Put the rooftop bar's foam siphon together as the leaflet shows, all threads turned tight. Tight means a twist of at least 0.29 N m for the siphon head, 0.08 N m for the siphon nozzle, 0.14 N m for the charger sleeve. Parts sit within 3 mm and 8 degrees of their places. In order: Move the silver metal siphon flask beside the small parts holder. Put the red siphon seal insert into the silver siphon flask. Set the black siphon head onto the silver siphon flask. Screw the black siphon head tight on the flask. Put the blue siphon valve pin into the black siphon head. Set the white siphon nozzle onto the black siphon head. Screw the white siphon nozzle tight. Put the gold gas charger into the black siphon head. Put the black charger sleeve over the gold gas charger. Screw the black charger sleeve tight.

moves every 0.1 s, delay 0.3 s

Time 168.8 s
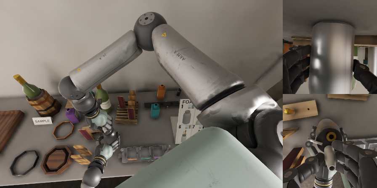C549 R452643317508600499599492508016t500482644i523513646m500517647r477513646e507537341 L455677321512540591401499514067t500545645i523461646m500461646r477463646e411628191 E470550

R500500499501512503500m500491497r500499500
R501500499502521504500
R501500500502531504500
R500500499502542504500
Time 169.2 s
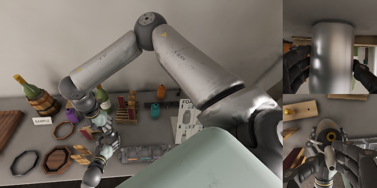C549 R452643317506600500600494502016t500483644i523512646m500517647r477513646e509538342 L455677321513540591401499514067t500545645i523461646m500461646r477463646e411628191 E470550

R500501499501550503500e508509505
R500501499501553502500e502499501
R500500499501554501500
R500500499501554501500e500498500
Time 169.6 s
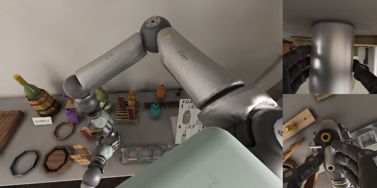C549 R452643317501600500587499451016t500483644i523512646m500517647r477512646e513541344 L455677321513539591401499514067t500545645i523461646m500461646r477463646e410628191 E470550

R500501500500554501500
R500500500500554501500e500502500
R500500500500555500500e498498499
R500500499500554500500
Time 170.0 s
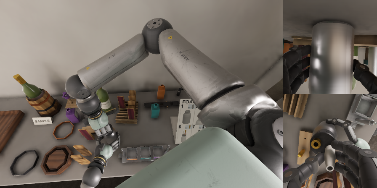C549 R452643317500600501526501403016t500482644i523512646m500516647r477512646e513541345 L455677321513539591401500514067t500545645i523461646m500461646r477463646e411628191 E470550

R500500499501554500500e498498499
R500501499501554501500
R500500499501553501500e501503501
R501500500500554500500e500498500
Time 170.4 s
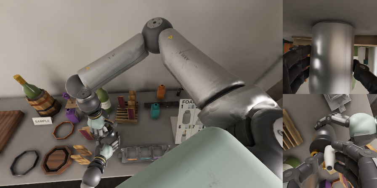C549 R452644317500600500446500416016t500482644i523512646m500515647r477512646e513541344 L455677321513539591401500514067t500545645i523461646m500461646r477463646e411628191 E470550

R500501500500554500500t500506498m500494498
R500500499501554501500e498500499
R500500499501552501500e498498499
R500500499500545501500
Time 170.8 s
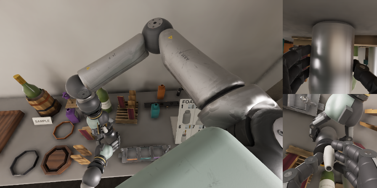C549 R452643317500600500402500481016t500481645i523512646m500515646r477512646e513542345 L455677321513540591401499514067t500545645i523461646m500461646r477463646e410628191 E470550

R501500499500537500500
R501500499500526500500e501505501
R500500499500515500500t500505499m500495499
Rt500501500m500498500
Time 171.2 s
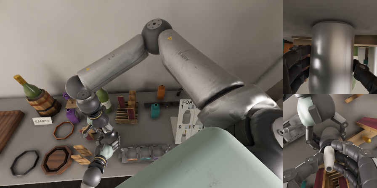C549 R452644317500600500414500551016t500481645i523512646m500515646r477512646e513544345 L455678321513539591401499514067t500545645i523461646m500461646r477463646e411628191 E470550

R500500499500499500500t500499500m500500499
R501501499500491500500i500501500m500501500r500501500
R501501499500483500500t500499500i500502500r500502500
R501500499500470500500t500499500m500501500
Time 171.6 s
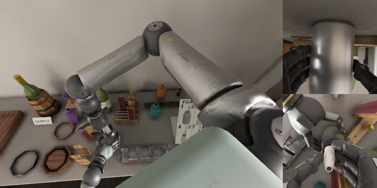C549 R452644317500600500425500567017t500481645i523512646m500516647r477512646e513544345 L455677321513539591401499514067t500545645i523461646m500461646r477463646e411628191 E470550

R502499499500458500500t500497500i500504500m500503500r500504500e498489498
R502499500500450500500t500493500i500509501m500507500r500508501
R501499500499447500500t500494500i500509501r500508501e496486496
R501499500499447499500t500497500
